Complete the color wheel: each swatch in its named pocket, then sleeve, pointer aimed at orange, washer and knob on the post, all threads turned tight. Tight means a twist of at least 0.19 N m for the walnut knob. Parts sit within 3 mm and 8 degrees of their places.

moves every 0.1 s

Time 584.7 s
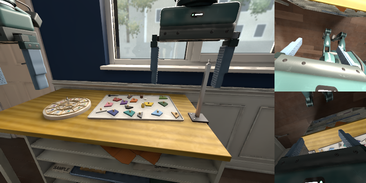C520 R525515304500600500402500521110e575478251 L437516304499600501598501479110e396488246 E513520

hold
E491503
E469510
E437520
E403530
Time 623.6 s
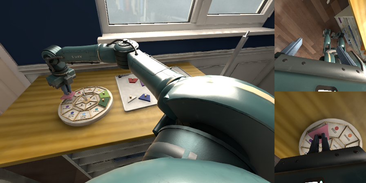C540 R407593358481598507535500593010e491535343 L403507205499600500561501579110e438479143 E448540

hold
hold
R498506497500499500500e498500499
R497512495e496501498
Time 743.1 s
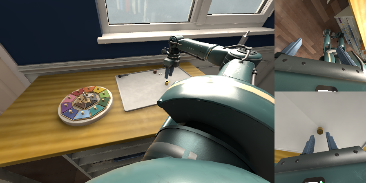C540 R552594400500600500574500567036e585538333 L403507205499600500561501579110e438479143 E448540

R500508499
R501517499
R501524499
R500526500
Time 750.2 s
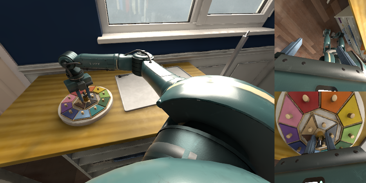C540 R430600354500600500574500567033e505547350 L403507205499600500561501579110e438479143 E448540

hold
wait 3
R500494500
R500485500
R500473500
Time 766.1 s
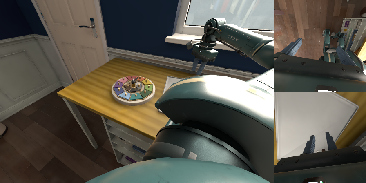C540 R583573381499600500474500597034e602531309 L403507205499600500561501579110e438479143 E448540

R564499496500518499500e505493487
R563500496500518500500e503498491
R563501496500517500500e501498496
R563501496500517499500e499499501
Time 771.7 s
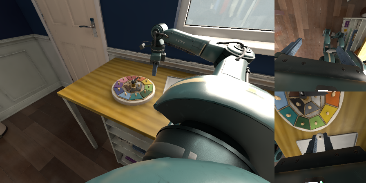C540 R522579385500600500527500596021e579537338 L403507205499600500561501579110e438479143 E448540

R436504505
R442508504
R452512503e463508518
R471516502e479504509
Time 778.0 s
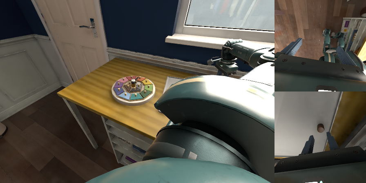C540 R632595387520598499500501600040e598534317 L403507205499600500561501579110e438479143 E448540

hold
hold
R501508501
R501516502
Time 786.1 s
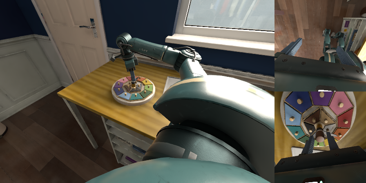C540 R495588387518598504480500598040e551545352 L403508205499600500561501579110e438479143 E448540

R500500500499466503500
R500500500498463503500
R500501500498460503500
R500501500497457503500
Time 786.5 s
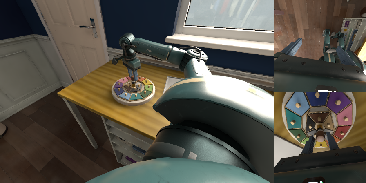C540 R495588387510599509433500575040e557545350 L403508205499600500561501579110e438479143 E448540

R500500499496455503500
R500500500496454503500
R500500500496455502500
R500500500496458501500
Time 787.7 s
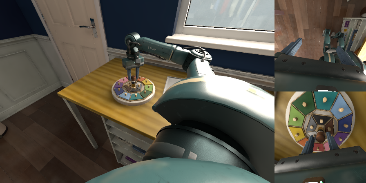C540 R495588387500600500413500450040e559544350 L403508205499600500561501579110e438479143 E448540

hold
R500500500500500500460
hold
hold
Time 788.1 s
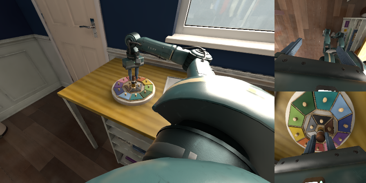C540 R495588387500600500414500449030e559544350 L403508205499600500561501579110e438479143 E448540

hold
hold
hold
R502500501500513499500
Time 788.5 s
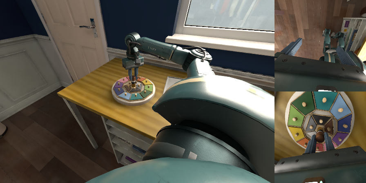C540 R495588386500600500413500451026e559544350 L403508205499600500561501579110e438479143 E448540

R502500501500535499500
R502500501500551500500
R502500501500557500500e501498500
R502500501499558499500
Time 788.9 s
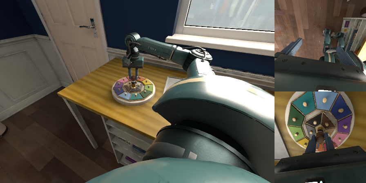C540 R495588386500600500402499518026e559544350 L403508205499600500561501579110e438480143 E448540

R502500501499558500500
R502500501499559500500
R502500501499559499500
R502500500499559499500
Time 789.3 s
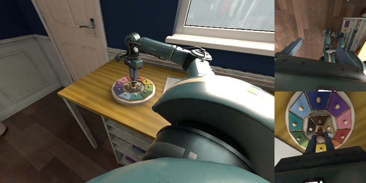C540 R495588387500600500438500578026e559545350 L403508205499600500561501579110e438479143 E448540

R502500500499559500500
R502500500499550500500
R502500500499536499500e501497500
R502500500499524499500
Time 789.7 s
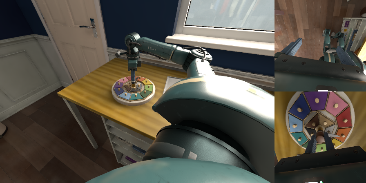C540 R494588386500600501506499600026e559544349 L403508205499600500561501579110e438479143 E448540

R502500500499521500500
R502500500499520500500
R502500500499520499500
R502500500499527500500
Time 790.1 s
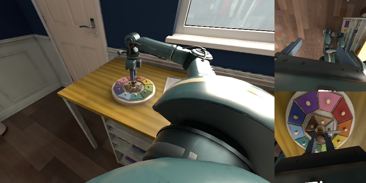C540 R495588387500600501534499594026e559544349 L403507205499600500561501579110e438479143 E448540

R502500500499542500500
R502500500499553500500
R502500500498558500500
R502500500498559500500
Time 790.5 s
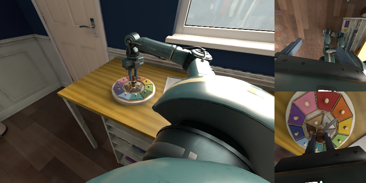C540 R495588387500600501588499547026e559544350 L403507205499600500561501579110e438479143 E448540

R502500500499558500500
R502500500499558500500
R502500500499558501500
R502500500499558501500
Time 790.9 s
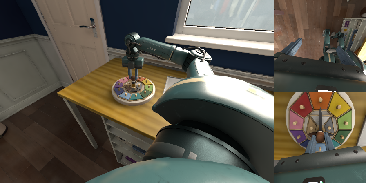C540 R495588387500600500594500467026e559545350 L403507205499600500561501579110e438479143 E448540

R502500500499559501500
R502500500499558501500e501498500
R502500500500558500500
R502500500500558500500
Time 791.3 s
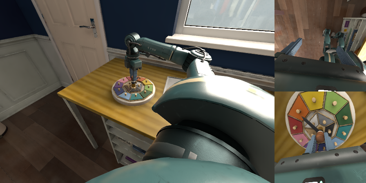C540 R495589386500600500540500409026e559545350 L403508205499600500561501579110e438479143 E448540

R502500500499559500500
R502500500500546500500
R502500500500525500500
hold
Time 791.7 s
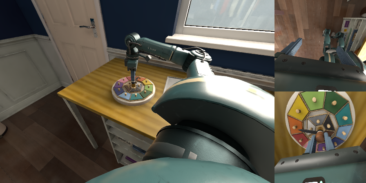C540 R495589386500600500490500400026e559545349 L403508205499600500561501579110e438480143 E448540

hold
R500500500500500500500
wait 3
R501500500500478500510
R502500500500456500500
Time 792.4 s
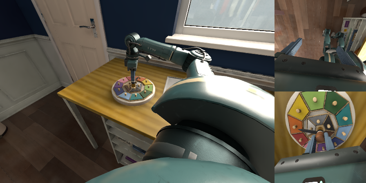C540 R495589386500600500492500400026e559545350 L403508205499600500561501579110e438480143 E448540

R501500500500446500500
R500500500500444500500
R500500500500445500500
R500500500501444500500
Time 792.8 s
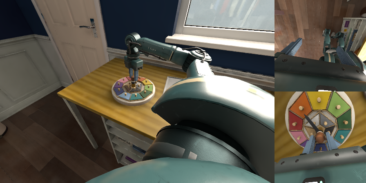C540 R495589387500600500570500429036e559545349 L403508205499600500561501579110e438480143 E448540

R500500500501444500500
R500500500500444500500
R500500500500445500500
R499500500500444500500
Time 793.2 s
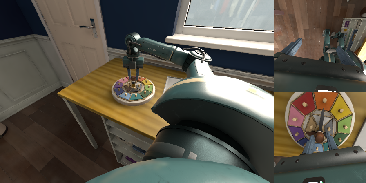C540 R495589387500600500600500501036e559546349 L403508205499600500561501579110e438480143 E448540

R500500500501444500500
R500500500500444500500
R500500500500444500500
R500500500500444501500e501497500
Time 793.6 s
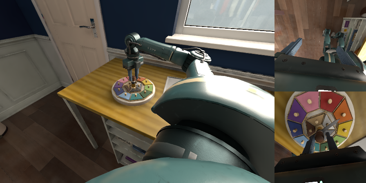C540 R495589387500600500576500565036e559546350 L403508205499600500561501579110e438480143 E448540

R500500500500444501500
R500500500501444500500
R500500500501444500500
R500500500500444500500
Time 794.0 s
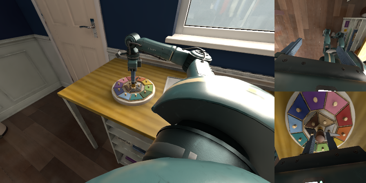C540 R495589386500600500496500600036e559545349 L403508205499600500561501579110e438480143 E448540

R500500500500444500500
R500500500500444500500
R500500500500444500500
R500500500500444500500
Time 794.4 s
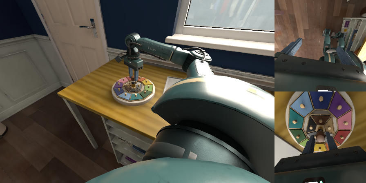C540 R495589387500600500433500574036e559545349 L403508205499600500561501579110e438480143 E448540

R500500500501444500500
R500500500501445500500
R500500500500445500500e501497500
R500500500500444500500
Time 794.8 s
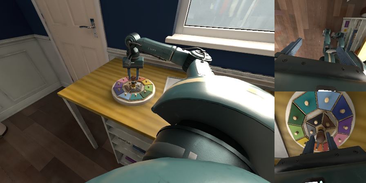C540 R495589386500600500400500494036e559545349 L403508205499600500561501579110e438480143 E448540

R500500501500444500500
R500500500500447500500
R500500500500467500500
R500500500500486500500
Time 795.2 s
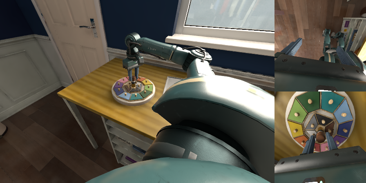C540 R495589387500600500426500432036e559545349 L403508205499600500561501579110e438480143 E448540

hold
hold
R500500500500523500464
R500500500500545500500
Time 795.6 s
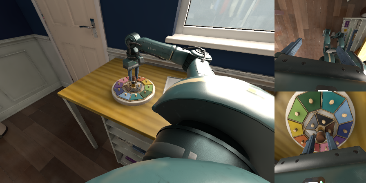C540 R495589387500600500421500439034e559545349 L403508205499600500561501579110e438480143 E448540

R500500500500555500500
R501500501500556500500
R501500501500556500500
R502500501500556500500
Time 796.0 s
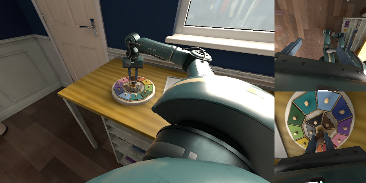C540 R495589386500600500401500513026e559545350 L403508205499600500561501579110e438480143 E448540

R502500501499557500500
R502500501499557500500e501497500
R502500501499556500500
R502500501499556499500
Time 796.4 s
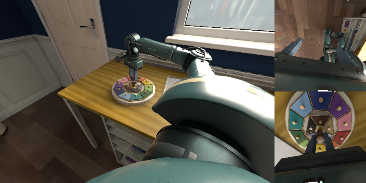C540 R494589386499600500440499580026e559545350 L403508205499600500561501579110e438480143 E448540

R502500501499556499500
R502500501499556500500
R503500500499556500500
R503500500499557500500
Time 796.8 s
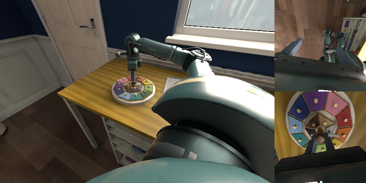C540 R494589387499600501515499599026e559545349 L403508205499600500561501579110e438480143 E448540

R503500500499557499500
R502500500499556500500
R502500500498557500500
R502500500498556500500
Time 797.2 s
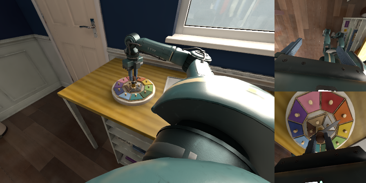C540 R495589387500600501581499558026e559546349 L403508205499600500561501579110e438480143 E448540

R502500500498557500500
R502500500499554500500
R502500500499541501500e502496500
R502500500499528501500
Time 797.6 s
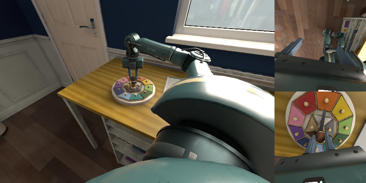C540 R495589387500600501599500490026e559545350 L403508205499600500561501579110e438480143 E448540

R502500500499520501500
R502500500500519500500
R502500500500519500500
R501500500500521500500
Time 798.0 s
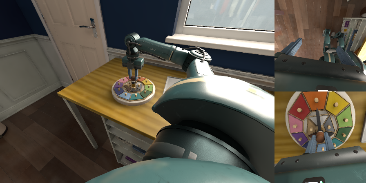C540 R495589387500600500593500462026e559545350 L403508205499600500561501579110e438479143 E448540

R501500500500533500500
R501500500500547500500
R501500500500554500500
R501500500500553501500
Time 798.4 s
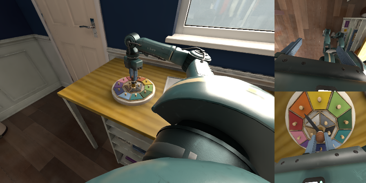C540 R495589387500600500563500423026e559545350 L403508205499600500561501579110e438479143 E448540

R501500500500541501500
R501500500500528500500
R501500500500521500500
R501500500500519500500
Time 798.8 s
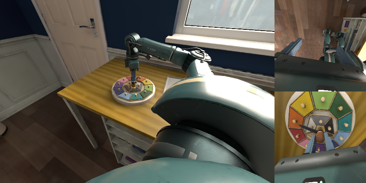C540 R495589386500600500515500401026e559546349 L403508205499600500561501579110e438479143 E448540

R501500500500518500500
R501500500500517500500
R501500500500511500500
hold
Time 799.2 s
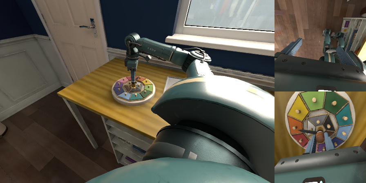C540 R495589386500600500489500401026e559546350 L403508205499600500561501579110e438479143 E448540

hold
R501500500500478500510
R501500500500456500500
R500500500500445501500
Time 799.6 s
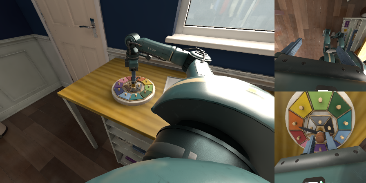C540 R495589386500600500508500400034e559546349 L403508205499600500561501579110e438479143 E448540

R500500500500443501500
R500500500501444500500
R500500500501444500500e501497500
R500500500500444500500
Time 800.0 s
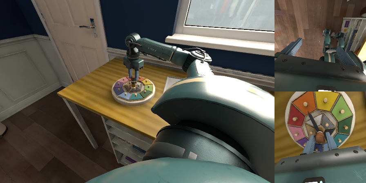C540 R495589386500600500583500444036e559545349 L403508205499600500561501579110e438479143 E448540

R500499501500444500500
R500500500501444500500
R500500500501444500500
R500500500500444500500
